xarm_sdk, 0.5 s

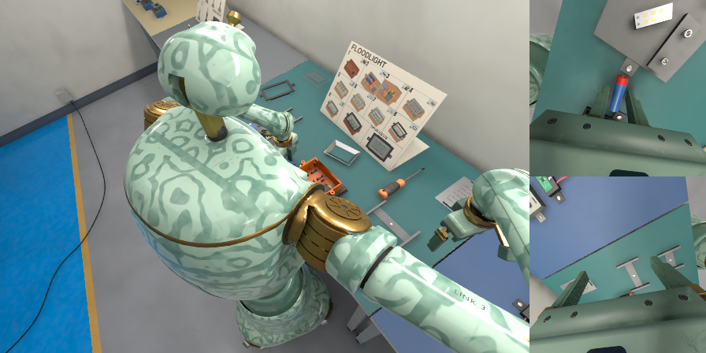R 310 -425 189, 0 1 -100, -85 53 0, 110. L 361 146 16, 1 0 -100, 100 2 1, 30. Base. Camera -97 -331 855, 34 49 -81, 65 -74 -18
right.set_servo_cartesian([309.8, -425.1, 188.8, 179.8, 0.4, -121.9])
right.set_gripper_position(850)
left.set_servo_cartesian([361.1, 146.3, 15.8, 179.6, 0.1, 91.3])
left.set_gripper_position(232)
base.move(0.0, 0.0, 0.0)

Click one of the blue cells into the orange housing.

right.set_servo_cartesian([309.7, -425.2, 188.8, 179.8, 0.5, -122.0])
left.set_servo_cartesian([361.1, 146.3, 15.5, 179.5, 0.1, 91.3])
left.set_gripper_position(0)
base.move(0.1, -0.2, 0.0)
